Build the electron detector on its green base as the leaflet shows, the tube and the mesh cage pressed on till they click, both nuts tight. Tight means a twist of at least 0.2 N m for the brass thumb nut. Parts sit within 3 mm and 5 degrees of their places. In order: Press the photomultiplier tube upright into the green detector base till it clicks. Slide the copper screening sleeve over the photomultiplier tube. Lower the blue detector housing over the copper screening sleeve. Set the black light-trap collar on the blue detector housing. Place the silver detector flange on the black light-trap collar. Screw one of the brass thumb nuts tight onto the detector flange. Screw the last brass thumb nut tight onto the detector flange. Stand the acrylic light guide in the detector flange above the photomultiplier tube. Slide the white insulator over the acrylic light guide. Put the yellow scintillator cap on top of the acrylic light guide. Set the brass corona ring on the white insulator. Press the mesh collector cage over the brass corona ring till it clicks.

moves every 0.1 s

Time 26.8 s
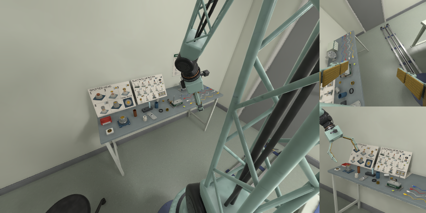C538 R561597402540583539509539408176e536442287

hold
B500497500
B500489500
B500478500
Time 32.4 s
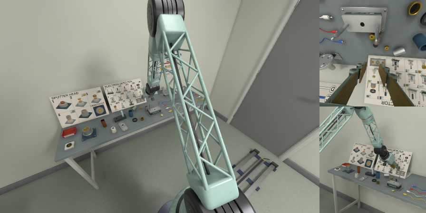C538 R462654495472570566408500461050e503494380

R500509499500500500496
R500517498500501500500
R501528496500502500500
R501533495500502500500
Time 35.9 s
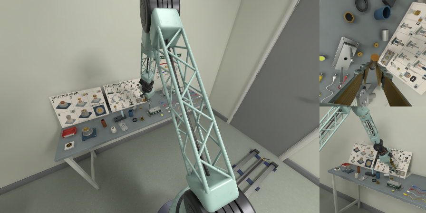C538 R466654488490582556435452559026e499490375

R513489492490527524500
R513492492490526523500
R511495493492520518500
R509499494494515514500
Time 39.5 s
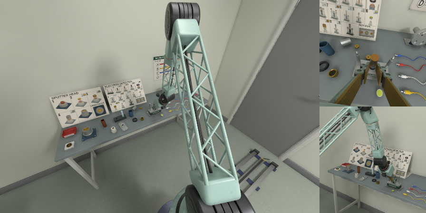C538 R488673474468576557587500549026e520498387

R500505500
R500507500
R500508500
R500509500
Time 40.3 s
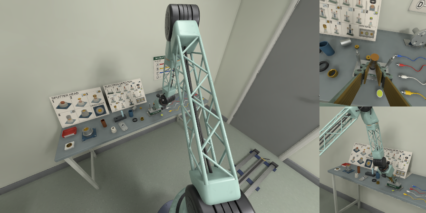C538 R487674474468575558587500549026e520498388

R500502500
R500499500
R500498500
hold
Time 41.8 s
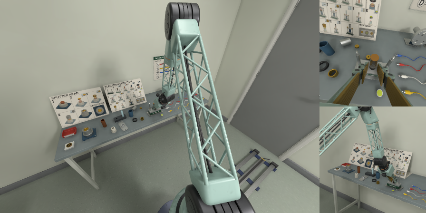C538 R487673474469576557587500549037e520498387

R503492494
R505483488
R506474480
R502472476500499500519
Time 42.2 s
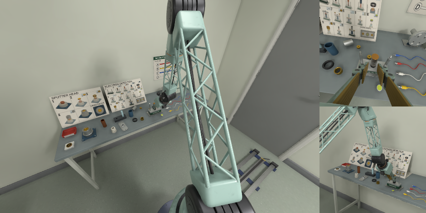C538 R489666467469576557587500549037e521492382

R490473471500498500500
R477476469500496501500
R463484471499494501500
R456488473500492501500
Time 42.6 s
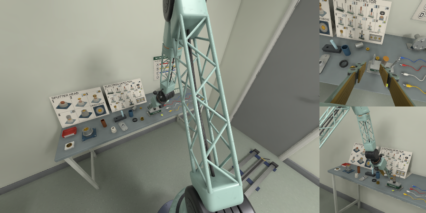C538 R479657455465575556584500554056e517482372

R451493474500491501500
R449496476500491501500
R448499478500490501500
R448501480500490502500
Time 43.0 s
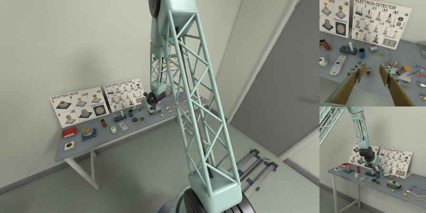C538 R458655446458575552577499563056e507480366

R448502481500491502500
R447503482500491502500
R447505483501490502500
R447505483501490502500
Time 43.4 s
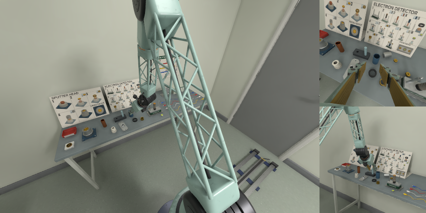C538 R436657438452574547569499572056e495482364

R447504483501490503500
R447503483500491502500
R448504483500491502500
R447504483501491502500
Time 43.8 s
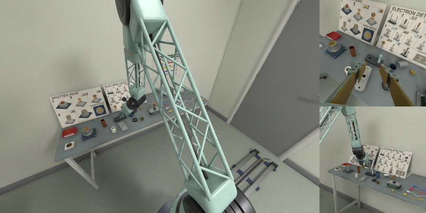C538 R414658431445573541560500580056e483485362

R448504483501491502500
R448503483501491502500
R448504482500491502500
R448505483500492502500
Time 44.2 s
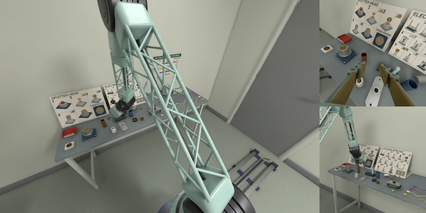C538 R393660424440572535550500586056e471489359

R452506486500494502500
R458508490
R471511496
R483511500
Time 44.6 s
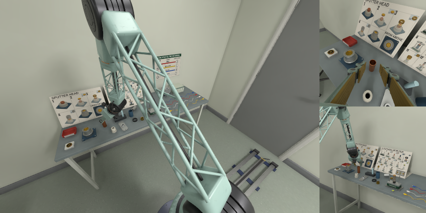C538 R377664420438572533547500588056e461494357

R493507502
hold
hold
hold
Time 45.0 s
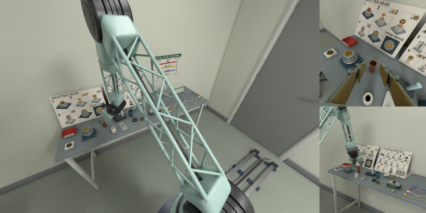C538 R376665421438571533547500588056e459496358

R496506503
R491512505
R486520508
R485522508501500501500
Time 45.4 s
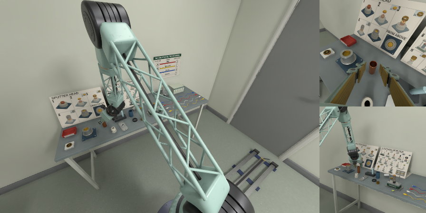C538 R372670423438571533547500588056e456501360

R487518507
R491513505
R496505502
R499503500500500500500
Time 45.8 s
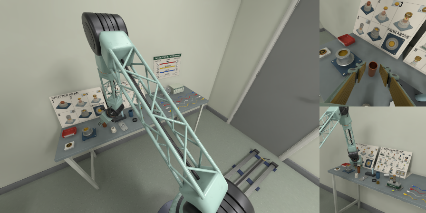C538 R369675425437570533547500589056e452507363

hold
R500500500500500500460
R500500500500500500460
R500500500500500500460
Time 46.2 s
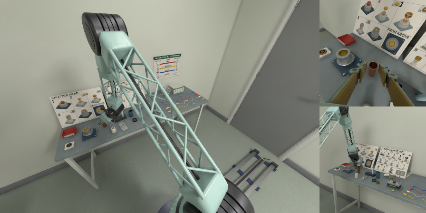C538 R369675425437570533546500589041e452507363

R500500500500500500460
R500500500500500500466
hold
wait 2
R501491500
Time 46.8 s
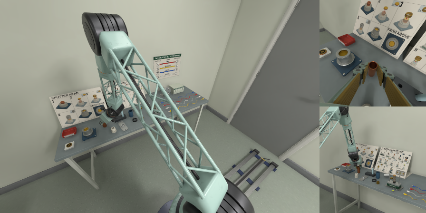C538 R369675425437570533546500589033e452507363

R503481502
R514470505
R525466511500502500500
R536468516500504500500
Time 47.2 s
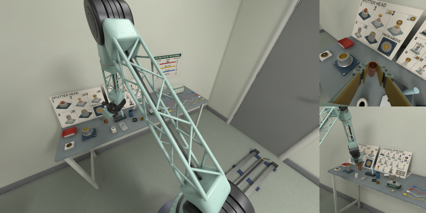C538 R376663428438570535549500587033e459498360

R542474519500505500500
R547481521500507500500
R549483522500508500500
R550486522500508499500
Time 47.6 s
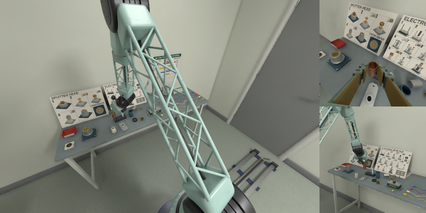C538 R396655436441570540556500583033e472490361

R550487522500508499500
R550486522500509499500
R549487522500509499500
R549487522500509499500
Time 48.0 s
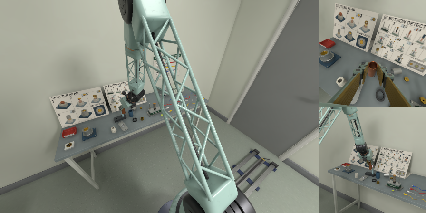C538 R416649445446570546565500576033e485484361

R550487522500508499500
R550487522500508499500
R550486523500509499500
R550486522501509500500
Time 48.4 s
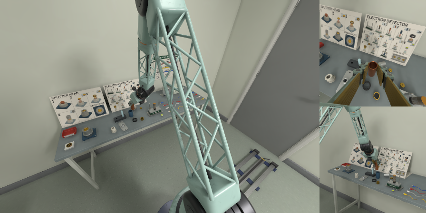C538 R437644454451570552573501568033e497479362

R550487522501509499500
R550486522501509499500
R550486523500509499500
R550487523500509499500
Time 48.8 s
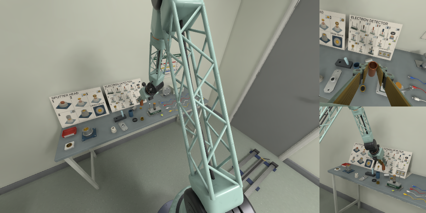C538 R458638463458570557581501559033e508476361

R550488523500509499500
R550490522501508499500
R549495522501507499500
R543504519501506500500
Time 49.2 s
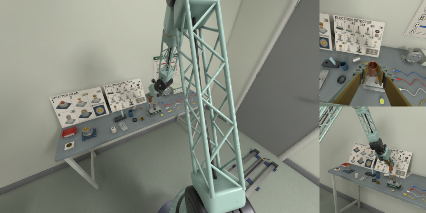C538 R479635472464571561586500551033e519474362

R535512516
R521517510
R509516504
R502510501
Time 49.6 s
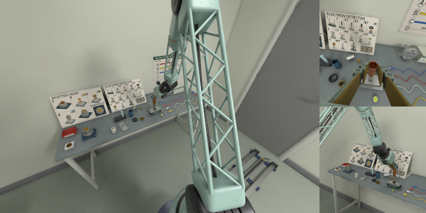C538 R486642476465570562587500549033e524478368

R500503500500501499500
hold
hold
R500502501
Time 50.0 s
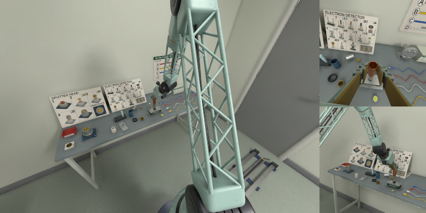C538 R486642476466570562587500549033e523478368

R500504500
R501505500
R501504500
R500505500
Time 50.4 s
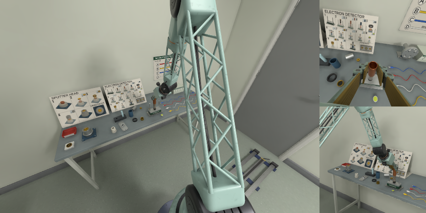C538 R486644476465570562587500549033e523480370

R500505500
R500503500
hold
hold
R500507500
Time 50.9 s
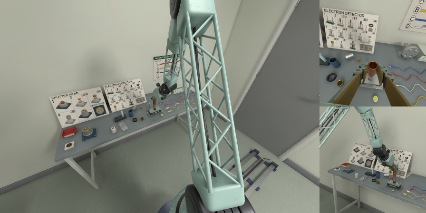C538 R486645476465570562587500549033e523481371

R500516500
R500524500
R500527500
R501528500
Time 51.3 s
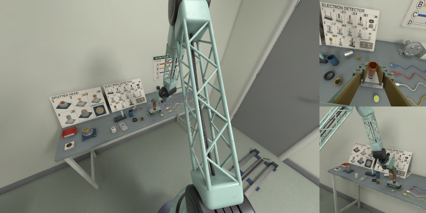C538 R486654476465570562587500549033e522486377

R500528500
R500521499
R500515499
R500507500
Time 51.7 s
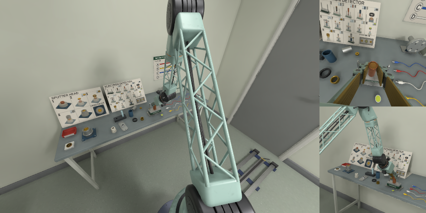C538 R486664476465570562587500549033e521493383

hold
hold
hold
R500501500500500500510
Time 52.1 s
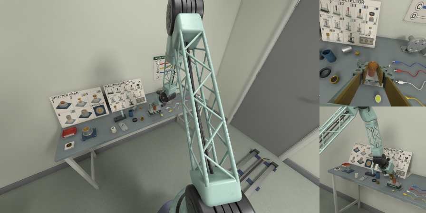C538 R486664476465570562587500549033e521494384

R500501500500500500509
hold
hold
hold
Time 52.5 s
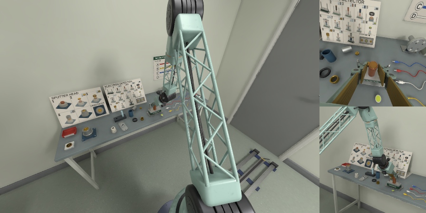C538 R486664476465570562587500549042e521494384

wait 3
R503493494
R506486488
R508477479
R505474474500498500524
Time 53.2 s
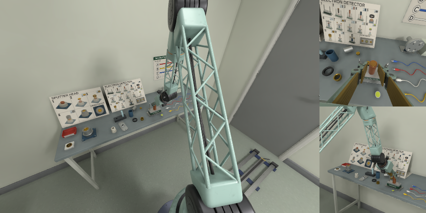C538 R488659471466570563587500549042e523489379

R493475471500495501500
R480479472500492501500
R464489477501490501500
R454494480501489502500
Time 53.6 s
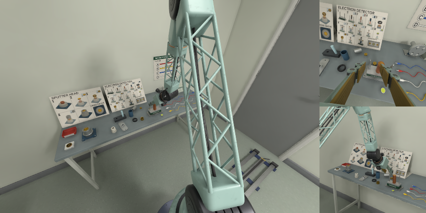C538 R481650460460569560583499556065e522481371

R448501485501488502500
R447505488501487502500
R446508490501487503500
R446510493501487503500
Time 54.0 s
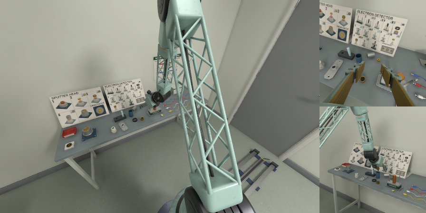C538 R460651454449567554573499569066e512483371

R448513495502487503500
R449516498502487503500
R455520502501490503500
R463521506501493502500
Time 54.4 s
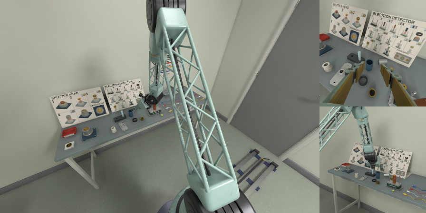C538 R439658454440565547561499579066e502491377

R475519507
R485514506
R494507503
hold
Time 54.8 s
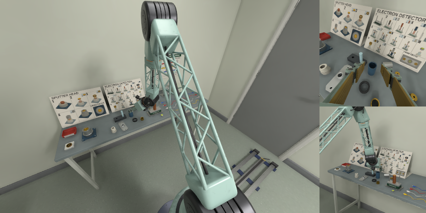C538 R432664456438564545558499581066e497498382

R500501500500500501500
hold
hold
R496505503
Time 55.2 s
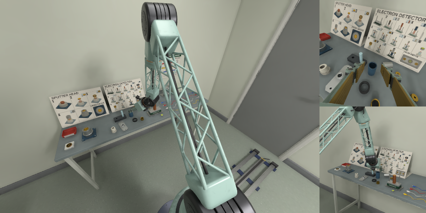C538 R432664456437563545558500581066e497498382

R492512506
R487519510
R485519511
R487517509
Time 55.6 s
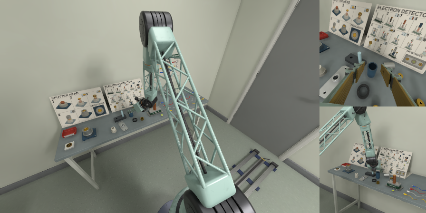C538 R427670460437564545558500581066e493505386

R491512506
R497505502
R499502501
hold
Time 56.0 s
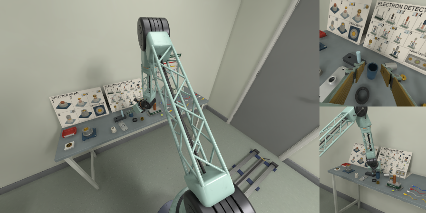C538 R425674461437564545558500581066e491508388

R500499500500500500460
R500500500500500500460
R500499500500500500460
R500500500500500500460
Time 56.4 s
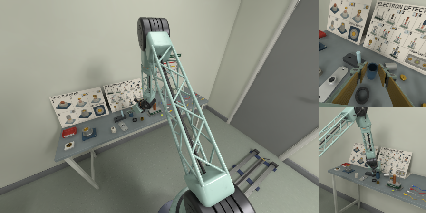C538 R425674461437564545558500581044e491508388

R500500500500500500490
R500500500500500500490
R500500500500500500490
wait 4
R503492498
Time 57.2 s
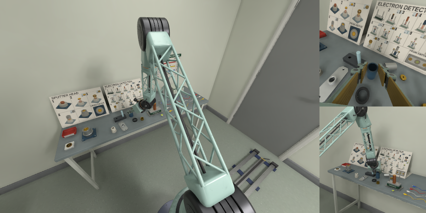C538 R425674461437564545558500581043e491508388

R507483496
R513471493500501500500
R518464492500503500500
R524458493500505500500
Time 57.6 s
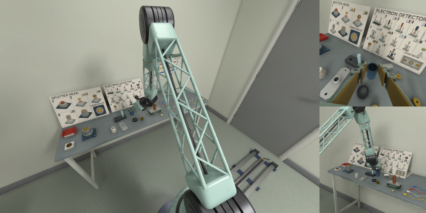C538 R430663459438563547560500580043e496499382

R529457496500508500500
R533460500499509500500
R536462503499509500500
R540466508500509500500
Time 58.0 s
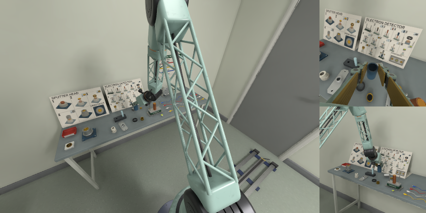C538 R443646458444563553569500572043e505484370

R542470511500510499500
R544475515500510499500
R546479517500510499500
R547483520500510500500
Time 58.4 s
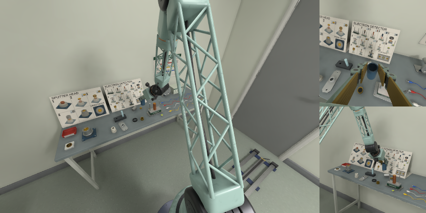C538 R461635463452564560578501563043e515475362

R547486522501510500500
R545491522501510499500
R542499522501509499500
R533511517501507499500
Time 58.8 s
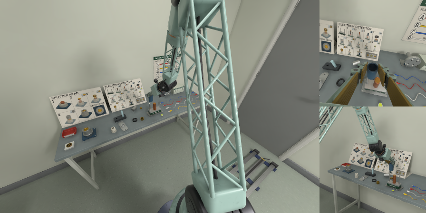C538 R480632472459564565585501553043e523474362

R523521512501505499500
R512523507
R505518503500502500500
R500510500
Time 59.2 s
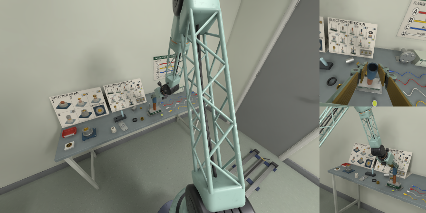C538 R487640475462563568587500549043e525479369

hold
hold
hold
R500502500
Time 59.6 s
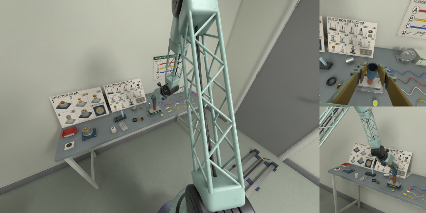C538 R486641475462564567587500549043e525479369

R501504500
R501506501
R500506500
R500505500
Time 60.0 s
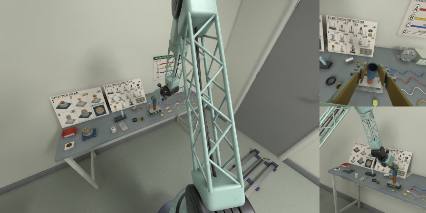C538 R487643476462564567587500549043e525481371

R500504500
R500503500
hold
hold
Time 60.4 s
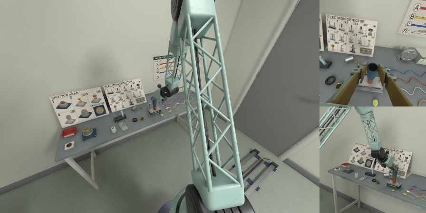C538 R487644476462564567587500549043e525482372

hold
R500507500
R500515500
R500523500501500500500
R500528499
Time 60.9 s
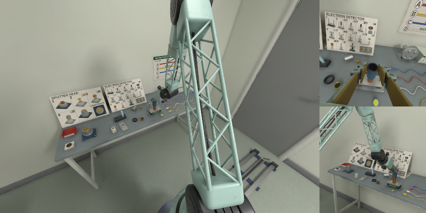C538 R487650475462564567587500549043e524486376

R500529500
R500528500
R500521500
R500514500
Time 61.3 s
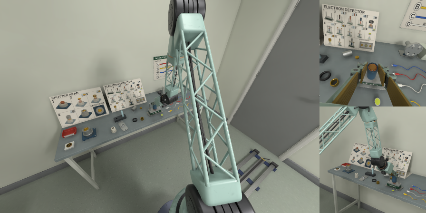C538 R487661476462563568587500549043e523494385

R500508500
hold
hold
R500501499499500499510
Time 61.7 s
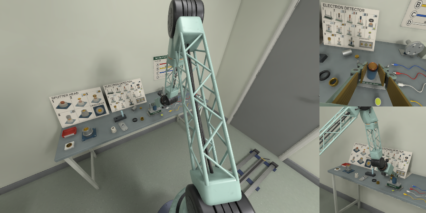C538 R487662476462563568587500549043e523496386

R500501499499500499509
hold
R500500500
hold
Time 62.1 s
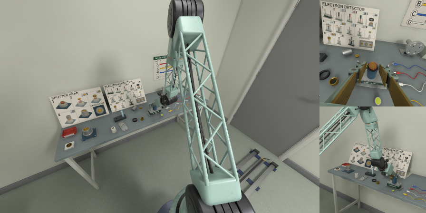C538 R487663475463564567587500549052e523495386

hold
hold
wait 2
R503494494
R506488487
